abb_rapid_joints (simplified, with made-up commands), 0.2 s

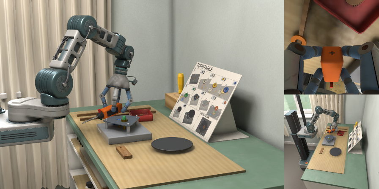R joints 47 -78 30 94 -5 71 147, 467 73 77, -24 -11 -96, -34 -92 19, 57, tips 0 -38 156, 40 0 157, 0 39 157, -39 0 157. Torso joints 582. Base. Camera -41 -1891 578, 30 93 -21, 95 -32 -2
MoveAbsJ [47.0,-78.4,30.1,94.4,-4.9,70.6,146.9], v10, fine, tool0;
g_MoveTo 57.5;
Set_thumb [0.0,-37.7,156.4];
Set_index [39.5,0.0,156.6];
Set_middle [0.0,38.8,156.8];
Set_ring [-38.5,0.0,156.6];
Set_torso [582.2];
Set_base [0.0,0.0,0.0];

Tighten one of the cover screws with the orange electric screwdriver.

MoveAbsJ [52.7,-85.7,17.6,100.7,-0.4,65.3,143.1], v300, fine, tool0;
g_MoveTo 42.8;
Set_thumb [0.0,-19.7,150.5];
Set_index [8.6,1.0,143.7];
Set_middle [1.0,7.9,142.9];
Set_ring [-9.5,1.0,144.5];
Set_base [0.2,0.0,0.0];
